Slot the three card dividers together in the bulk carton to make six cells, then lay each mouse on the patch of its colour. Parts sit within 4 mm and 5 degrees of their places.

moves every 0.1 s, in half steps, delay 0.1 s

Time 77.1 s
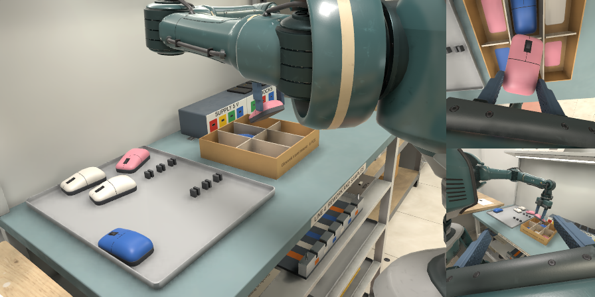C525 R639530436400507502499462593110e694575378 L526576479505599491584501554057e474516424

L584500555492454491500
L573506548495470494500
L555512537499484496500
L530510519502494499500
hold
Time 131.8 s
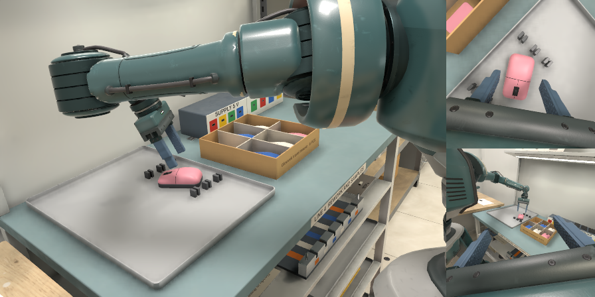C525 R639530436400507502499462593110e694575378 L466595450537593495485500401070e449528379

hold
L500496500500494503503
L500490500495482507500
L500484500493468511500
L498484501489456515500
L498488501489448518500
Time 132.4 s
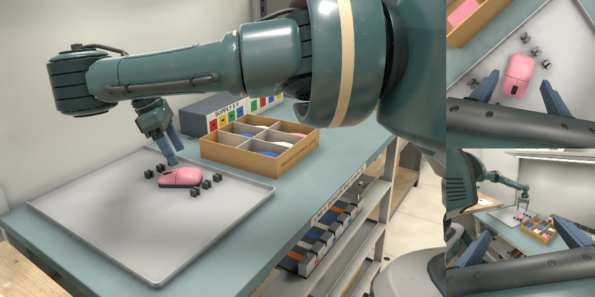C525 R639530436400507502499462593110e694575378 L466593450534594496497497400073e449527378

L500490500490446516500
L502490499492444515500
L502490499493444516500
L503492500493444516500
L504492502495442515500
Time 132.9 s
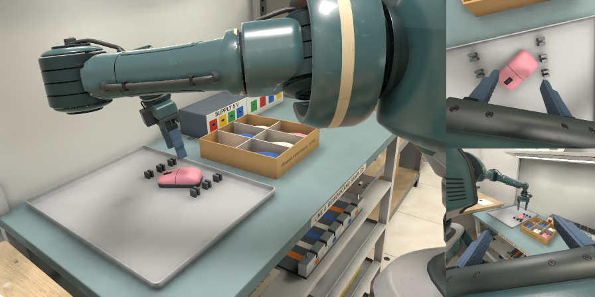C525 R639530436400507502499462593110e694575378 L466590450517598502550493414073e448524375

L506494500498442513500
L504494499499442514500
L506494498500442513500
L507494499502442511500
L507496499502442511500
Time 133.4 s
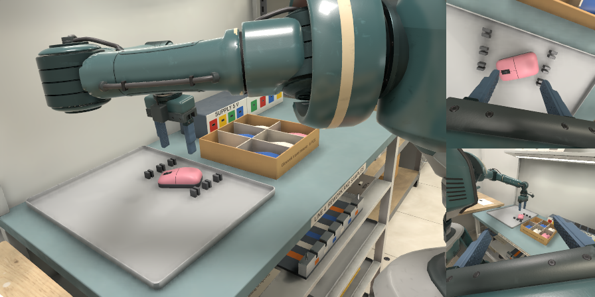C525 R639530436400507502499462593110e694575378 L467588450504600505584500446073e448524375

L507498499502442511500
L507498499505442512500
L507500499508442512500
L509500498509444511500e499498508
L509500498511444509500
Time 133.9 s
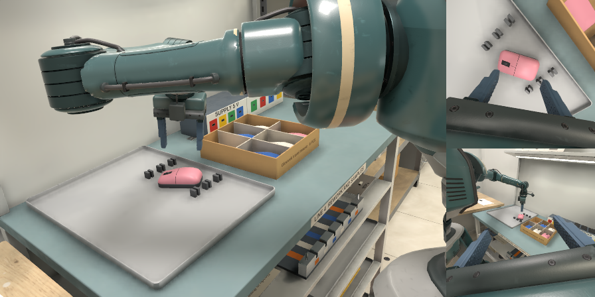C525 R639530436400507502499462593110e694575378 L469587450489599507599511495073e448525376

L507498499511442509500
L509500498511442509500
L507500499513444510500
L509500498515444508500
L509502498518444508500
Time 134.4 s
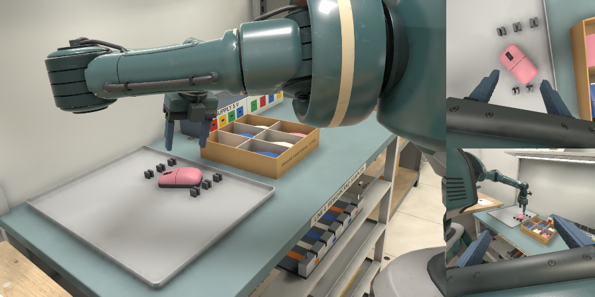C525 R639530436400507502499462593110e694574378 L471587450474596509585518550073e449526380

L509502498518444508500
L506502498518444508500
L507502499518444508500
L507504499521446509500
L507506499523446509500e506510519
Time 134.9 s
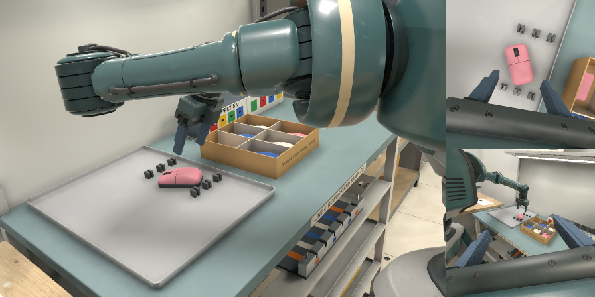C525 R639530436400507502499462593110e694574378 L473587449463593508552513584073e450529383

L509508498521452509500
L507512499516462507500
L504514499511476504500
hold
hold
